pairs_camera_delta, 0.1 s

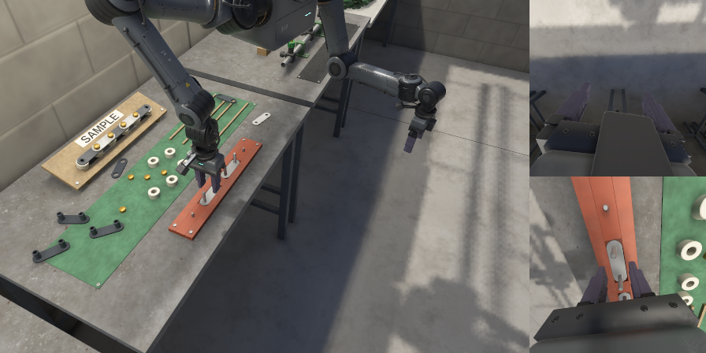R -166 25 1130, -2 71 71, -91 -31 29, 39. L 556 -130 1418, -2 71 71, -60 56 -57, 94. Base. Camera 1726, 2 -71 -71

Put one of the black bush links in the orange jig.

R: position x=+1 y=-30 z=-30 rotation rx=+0.1 ry=-0.1 rz=+0.1 | L: position x=+0 y=+0 z=-1 | base forward=+0 left=+0 turn_left=+0.0
